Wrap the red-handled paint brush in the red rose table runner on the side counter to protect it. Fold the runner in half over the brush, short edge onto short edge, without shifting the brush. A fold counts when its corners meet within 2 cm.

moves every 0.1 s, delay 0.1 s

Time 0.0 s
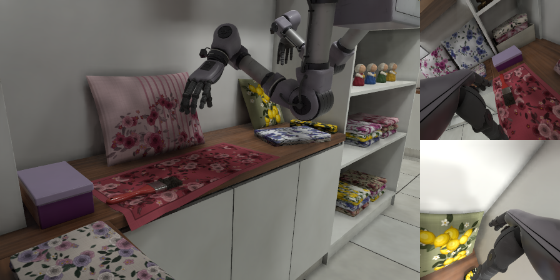C516 R592513653498600502513498599096t515488623i526605624m505606625r484606622l460602603e623513570 L491541475493600505560500580096t515512623i526395624m505394625r484394622l460398603e567534454

hold
B497497504
B491491515
B482481530
B473471546
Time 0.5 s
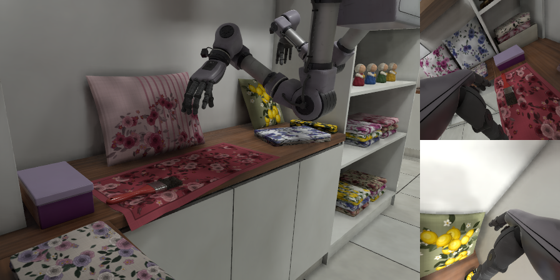C516 R590513652498600502510498599096t515488623i526605624m505606625r484606622l460602603e623513570 L493541472493600505557500582096t515512623i526395624m505394625r484394622l460398603e569534453

B466463558
B461456567
B458452573
B456450576
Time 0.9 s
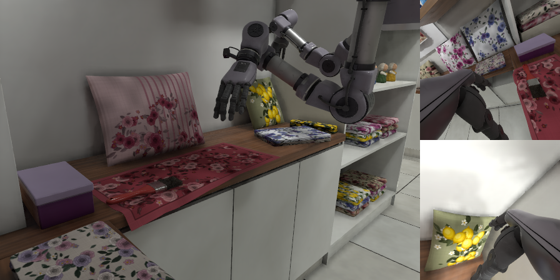C516 R581513646498600502493498600096t515488623i526605624m505606625r484606622l460602603e627513571 L517541452493600504543500590096t515512623i526395624m505394625r484394622l460398603e592534447

B457451575
B460454571
B464459564
B469466554
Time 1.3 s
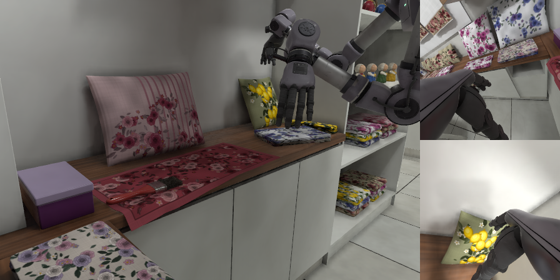C516 R572513638498600501473498596096t515488623i526605624m505606625r484606622l460602603e632513574 L550541435492600502523500597096t515512623i526395624m505394625r484394622l460398603e625534445

B476474541
B484484526
B493493512
B496493510
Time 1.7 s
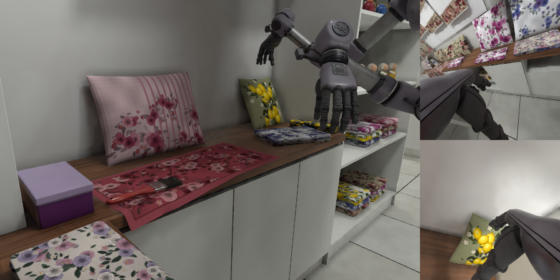C516 R568513633498600501463498593096t515488623i526605624m505606625r484606622l460602603e635513576 L567542429492600501513500599096t515512623i526395624m505394625r484394622l460398603e644534447

B493485521
B487473538
B482463553
B479454564
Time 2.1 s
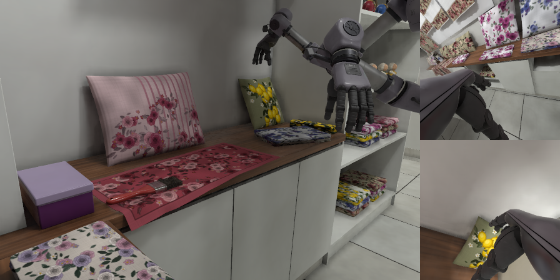C516 R563513630497600501456498590096t515488623i526605624m505606625r484606622l460602603e635513578 L577541426492600501505500600096t515512623i526395624m505394625r484394622l460398603e650534450

B476449572
B475447575
B475446577
B476446575
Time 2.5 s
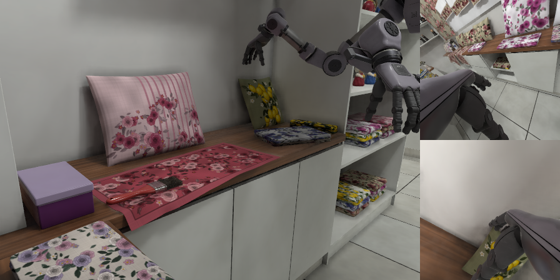C516 R551513622497600500439498579096t515488623i526605624m505606625r484606622l460602603e632513585 L606541425492600499485500599096t515512623i526395624m505394625r484394622l460398603e672534462

B478451569
B481459558
B485467547
B489478532
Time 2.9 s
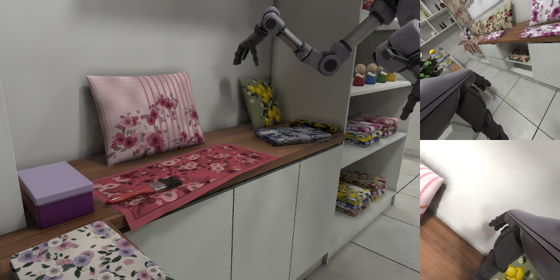C516 R541513613497600500425498566096t515488623i526605624m505606625r484606622l460602603e627513592 L632541430492600498467500594096t515512623i526395624m505394625r484394622l460398603e691534479

B495489516
hold
hold
hold
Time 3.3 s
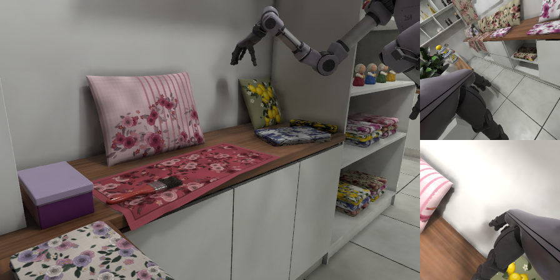C516 R539513610497600500422498563096t515488623i526605624m505606625r484606622l460602603e626513594 L638541431492600497463500593096t515512623i526395624m505394625r484394622l460398603e696534486

hold
hold
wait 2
Lm500510500r500504501
Lm500534493r502523499l503512505
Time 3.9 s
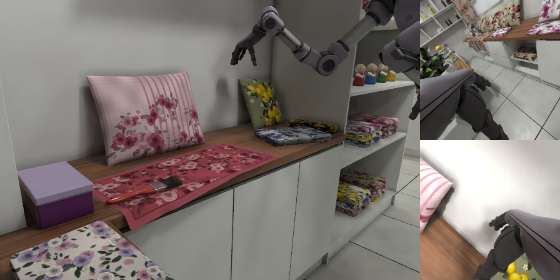C516 R539513610497600500422498563096t515488623i526605624m505606625r484606622l460602603e626513593 L638541431492600497463500593096t515512623i526395624m505394625r484394622l460398603e696534485

Lm500555471r505557480l509542503
Li500501500m500550457r504560455l513562480
Lm500528461r503540449l509549456
Lr500512466l504522455
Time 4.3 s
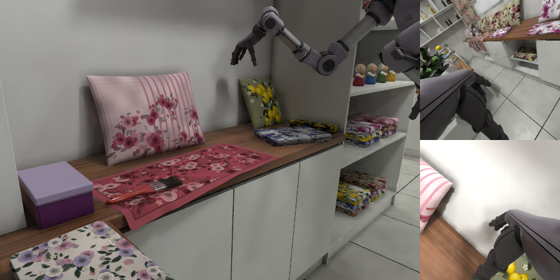C516 R539513611497600500422498563096t515488623i526605624m505606625r484606622l460602603e626513594 L638541431492600497463500593076t515512623i526395625m505448599r488449603l469440606e696534485

Lm500503492
Lm500500495r500500495
Lr500499496l500500497
Rm500490500r500497501 Lm500499497
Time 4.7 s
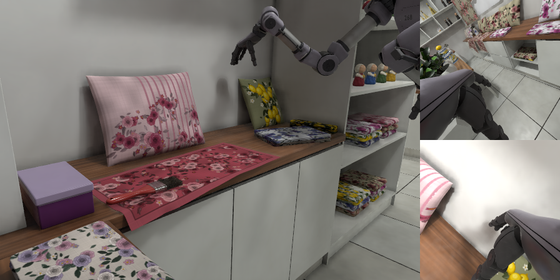C516 R539513610497600500422498563096t515488623i526605624m505606625r484606622l460602603e626513594 L638541431492600497463500593071t515512623i526396624m505457577r489460569l473462561e696534485

Rm500466493r502477499l503488505
Rm500445471r505442480l509458503
Ri500499500m500450457r505440455l513438480
Rm500472461r502461449l509451456
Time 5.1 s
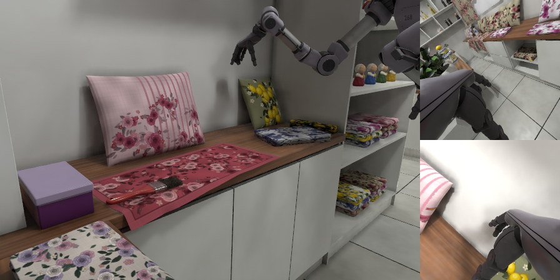C516 R539513610497600500422498563085t515488623i526605624m505571617r486579620l464586609e626513594 L638541431492600497463500593071t515512623i526396624m505456574r489460566l473462559e696534485

Rl504478455
Ri500501500m500497492
Rm500500495r500500494
R501504500501499499500t500502501i499493501m500500496l500500497 L495501500501504499500t500498501i499507501
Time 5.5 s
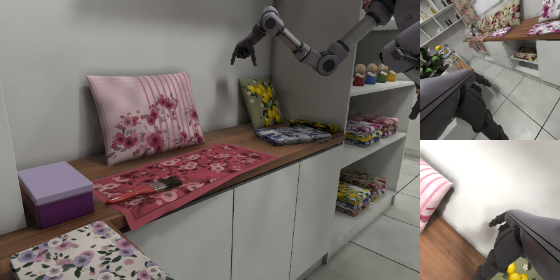C516 R539513610497600500422498563071t515488623i526605624m505543578r489540570l473538562e626513593 L638541431492600497463500593071t515512623i526396624m505456574r489460566l473462559e696534485

R503515502503495497500t500505501i499489501 L479506501503517497500t500494501i499510501
R504526503505491495500t500509501i499488500 L464510501505529495500t500491501i499512501
R506531503506489494500t500511501i499490500 L459511503506534495500t500489501i499511500
R506531502506489494500t500512501i499490500 L459510503505535495500t500489501i499510500
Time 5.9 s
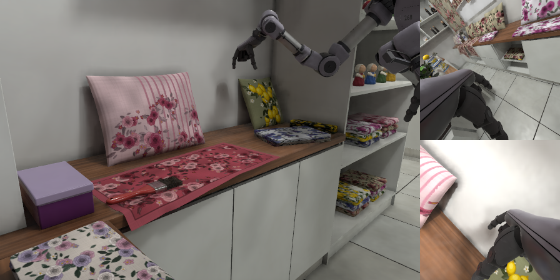C516 R540519611501600504418499557062t515492624i525594626m505543575r489540566l473538559e628515594 L630544432497600502483497599062t515508624i525406626m505456574r489460566l473462559e693534484

R507532502506489493500i499490500 L459509505504535496500i499511500
R507529503506489494500t500504498i500494500 L461508506502534497500t500496498i500505500
R508529503506489494500t500505499i500495500 L461508507501534497500t500494499i500505500
R508528502505489495500t500508499i500495500 L463507508501534498500t500491500i500504500
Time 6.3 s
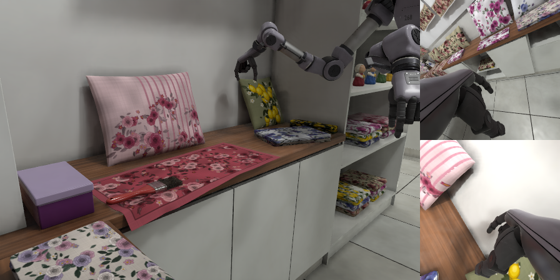C516 R543531613509599513410502544044t515504625i524583625m505543575r489540566l473538559e633519595 L614548434506600507531491595044t515497625i524418626m505456574r489460566l473462559e686533482

R507527501505489495500t500502500i500498500 L464506508501533498500t500498500i500502500
R506525501505489495500t500511500i499488499m500500498r500500499l500500499 L466505509500532499500t500489500i499512499m500500499r500500499l500500499
R506524500504489496500t500501500i500499500m500501500r500501500l500499500 L467505510499531499500t500501500i500501500m500501500r500501500l500501500
R506522499504489496500t500503500m500501500r500500501l500500501 L468505512498531499500t500498500l500500501
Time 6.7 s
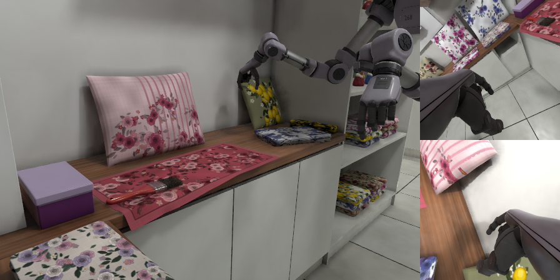C516 R546542614514596522405507529035t515510624i523578625m505543574r489540566l473538559e639522595 L600550438513599503570488570035t515490624i523423626m505456574r489460566l473462559e680531480

R505522498504488496500t500501500m500500501r500500501l500500501 L468504513498531500500t500499500m500500501r500500501l500500501
R503519497504488497500 L470504514498531500500
R502517496504489498500 L472503514498530501500
R502517494503489498500 L473503516498530501500
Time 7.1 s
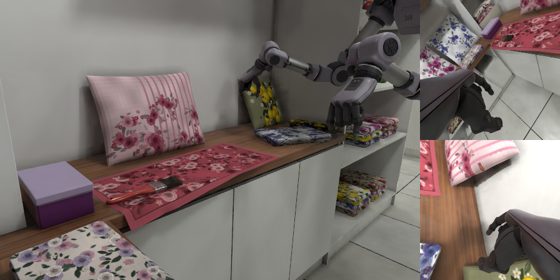C516 R548551613515594530402511514032t515514624i523578625m505544574r489540567l473538560e642524595 L587552443514599494593489535032t515486625i523422626m505457575r489460566l473462560e673529479

R500515493503489498500 L475503517498529501500
R498513492503488499500 L475502519498529501500
R497510491503488500500 L477501520498529502500
R496509490502488500500 L478501522499529502500
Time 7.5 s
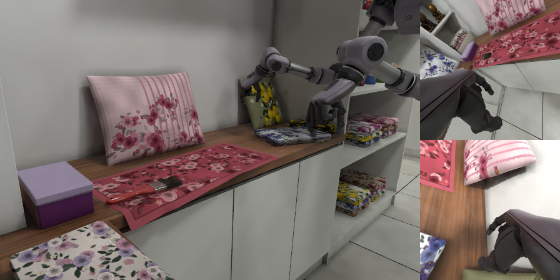C516 R548557611512592537401513498031t515515624i523578625m505544574r489540567l473538560e645525593 L576553449510599486599490494031t515485625i523422626m505456575r489460566l473462560e667527479

R494507488502489500500 L480501524499529502500
R492505487502489501500 L481501525499529503500
R490502485502489502500 L482500526499529503500
R490501484502489503500 L484499527499529504500
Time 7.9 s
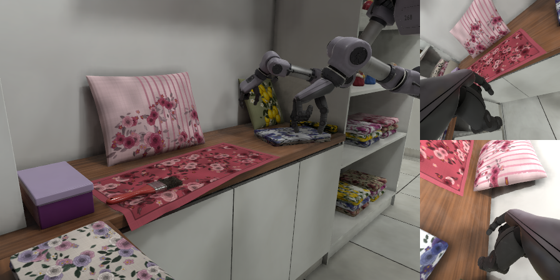C516 R545560606505591542402513483031t515515624i523578625m505544574r489540567l473538560e645526590 L567554459500598482589492454031t515485625i523422626m505456575r489460566l473462560e660524480

R487498482502488503500 L485498530500530504500
R486496481502488504500 L487497532501530505500
R485493480501489505500 L489495533501530505500
R484492478501489505500 L491494535501531506500
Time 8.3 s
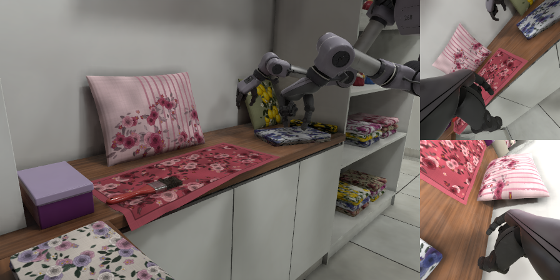C516 R540559599494589545406510467031t515515624i523578625m505544574r489540567l473538560e644525586 L561553471487598484563496422031t515485625i523422626m505456575r489460566l473462560e654520481

R482489477501489505500 L492492536502532507500
R481486476502489506500 L493492537503532508500
R481484475502489507500 L495490538504532509500
R481483474502489507500 L497488539505532510500
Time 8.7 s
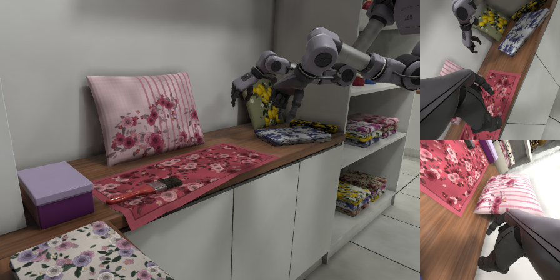C516 R532555590481587544412504453031t515515624i523578625m505544574r489540567l473538560e641523581 L557550486472596495523502403031t515485625i523422626m505456575r489460566l473462560e649515484

R480480473501490508500 L499486540506533511500
R480478473501490508500 L501485540506532511500
R480476472502490508500 L503483540507532512500
R481475472502490509500 L505481540509532513500
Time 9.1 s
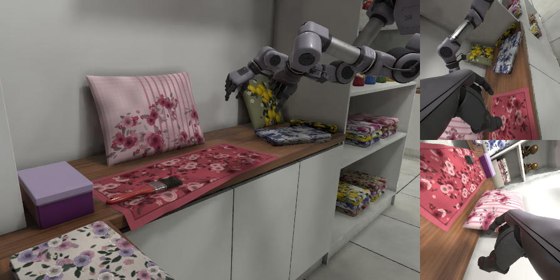C516 R523547579465583543420497440031t515515624i523578625m505544574r489540567l473538560e637521575 L556544504461590518476509403031t515485625i523422626m505456575r489460566l473462560e643510487

R481473471502490509500 L506479539510532515500
R484475475502492508500 L507481534510528514500
R490484485501495505500 L505488521506517508500
R496494495 L501495507502506502500
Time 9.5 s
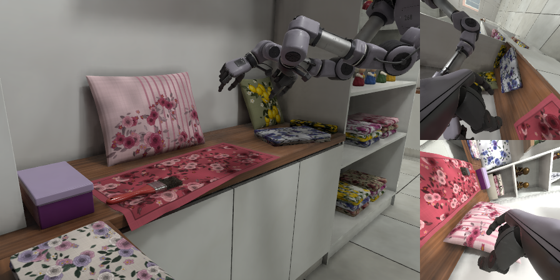C516 R515536568450577540429490430031t515515624i523578625m505544574r489540567l473538560e633517569 L559536521458578547435511425031t515485625i523422626m505456575r489460566l473462560e639505490

hold
hold
L500500499500500500500
hold
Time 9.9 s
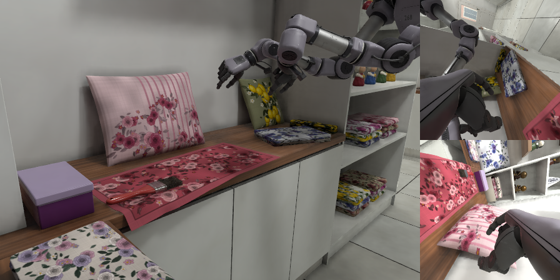C516 R514535566448576539430489429031t515515624i523578625m505544574r489540567l473538560e632516568 L559535522459576551431511428031t515485625i523422626m505456575r489460566l473462560e638504491

R501503500 L500502500
R500507500e501507500 L500507500e500507500
R500513500e500514500 L500513500e500514500
R500518500e500520500 L501518500e500520500
R500522500e501522500 L500522500e500522500
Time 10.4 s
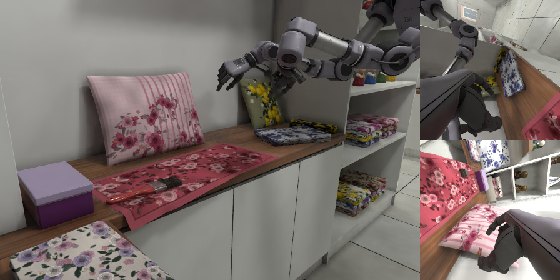C516 R514538566448576539430489429031t515515624i523578625m505544574r489540567l473538560e632519568 L559538522459576551431511428031t515485625i523422626m505456575r489460566l473462560e638507491

R500528500e502524500 L500528500e501524499
R500529500e502524500 L500529500e501524499
R500525500e501523500 L500525500e501523499
R500522500e501523500 L500522500e500523500
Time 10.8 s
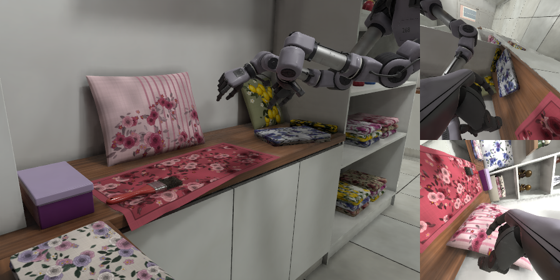C516 R514548566448576539430489429031t515515624i523578625m505544574r489540567l473538560e632528568 L559548522459576551431511428031t515485625i523422626m505456575r489460566l473462560e638516490

R500521500e501523500 L500521500e500523500
R500522500e501523500 L500522500e500523500
R500525500e501524500 L500525500e500524499
R500524500e501524500 L500524500e500524499
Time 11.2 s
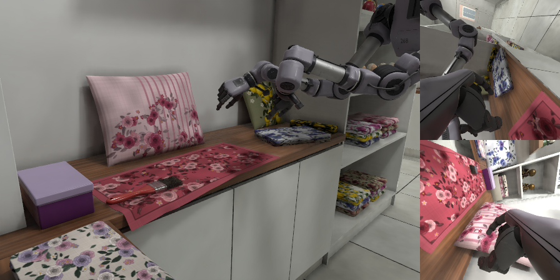C516 R514557566448576539430489429031t515515624i523578625m505544574r489540567l473538560e632538568 L559557522459576551431511428031t515485625i523422626m505456575r489460566l473462560e638525490

R500522500e501523500 L500522500e500523500
R500522500e500523500 L500522500e500523500
R500522500e501523500 L500522500e500523500
R500523500e501524500 L500523500e500524500
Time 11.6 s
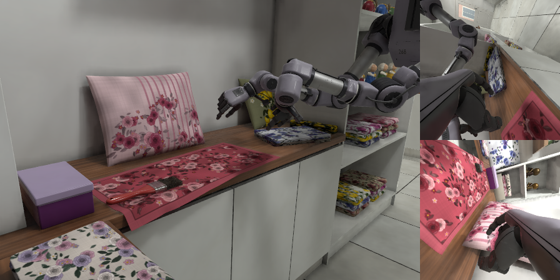C516 R514567566448576539430489429031t515515624i523578625m505544574r489540567l473538560e632547569 L559567522459576551431511428031t515485625i523422626m505456575r489460566l473462560e638535490

R500523500e501523500 L500524500e500523499
R500523500e501523500 L500523500e500523499
R500521500e500522500 L500521500e500523500
R500518500e500522500 L500517500e500523500
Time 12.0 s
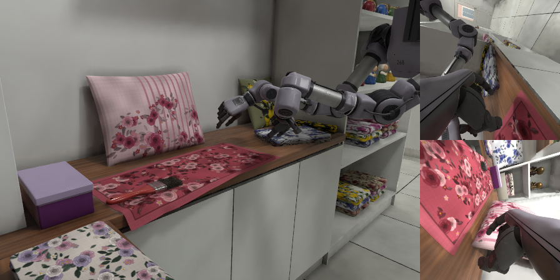C516 R514577566448576539430489429031t515515624i523578625m505544574r489540567l473538560e632557568 L559577522459576551431511428031t515485625i523422626m505456575r489460566l473462560e638544490

R500512500e499517499 L500512500e500518500
R500506500 L500506500
hold
hold
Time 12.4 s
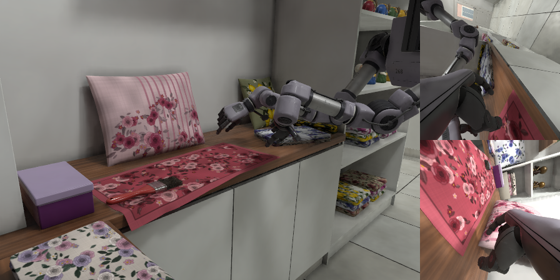C516 R514582566448576539430489429031t515515624i523578625m505544574r489540567l473538560e632564568 L559582522459576551431511428031t515485625i523422626m505456575r489460566l473462560e638552491

hold
hold
R499518500500500501500 L500518500
R499533499 L500533500501500500500
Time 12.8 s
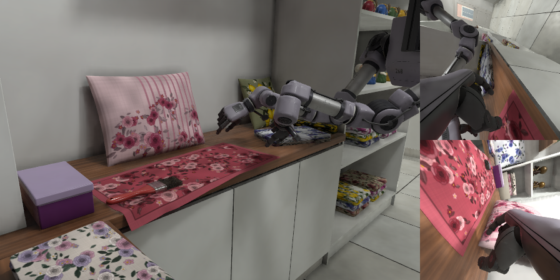C516 R514582566448576539430489429031t515515624i523578625m505544574r489540566l473538560e632564568 L559582522459576551431510428031t515485625i523422626m505456575r489460566l473462560e638551491

R501533500 L501532500
R500519500 L501519499
R499511500 L499511499
R499507500 L499507500
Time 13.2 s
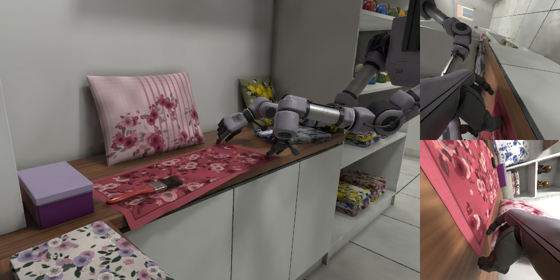C516 R514593566448576539431489429031t515515624i523578625m505544574r489540567l473538560e634565569 L559593522459575551431511429031t515485625i523422626m505456575r489460566l473462560e638552489

L500504500
Lt501501500
Lt502502500
hold
R500503500t502502500i500499500 Lt502499500i500502500
Rt502506500i500495500 L500503500t502496500i500505500
R499504499499499501500 L499504499501501499500
